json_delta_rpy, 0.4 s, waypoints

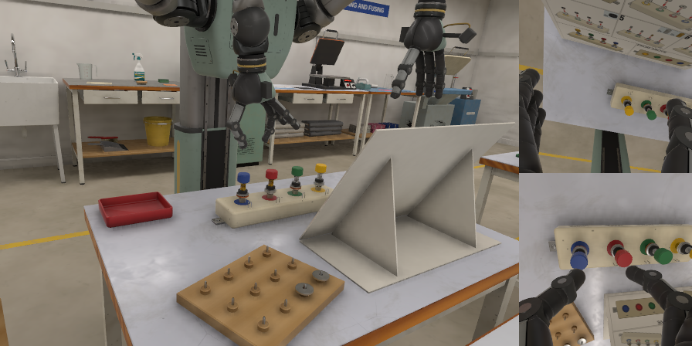R 377 -195 184, -4 17 -98, 7 98 17, 42, tips 0 -31 145, 23 104 128, 0 29 147, -23 104 128. L 582 82 311, 0 0 -100, 0 -100 0, 126, tips 0 76 145, 23 -74 147, 0 -74 147, -23 -74 147. Base. Camera 982 -713 357, -71 63 -30, 65 76 7

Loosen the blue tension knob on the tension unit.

{"right": {"position": {"x": 7.1, "y": -32.5, "z": 3.7}, "rotation": {"roll": -9.4, "pitch": -2.6, "yaw": 2.0}, "thumb": {"thumb_x": 0.0, "thumb_y": 0.0, "thumb_z": -0.1}, "index": {"index_x": 0.0, "index_y": 0.3, "index_z": 0.3}, "middle": {"middle_x": 0.0, "middle_y": -0.1, "middle_z": 0.2}, "ring": {"ring_x": 0.0, "ring_y": 0.3, "ring_z": 0.3}}, "left": {"position": {"x": -0.1, "y": -0.1, "z": 0.5}, "rotation": {"roll": 0.0, "pitch": -0.1, "yaw": 0.0}}, "base": {"forward": -0.2, "left": 0.1, "turn_left": 0.0}}
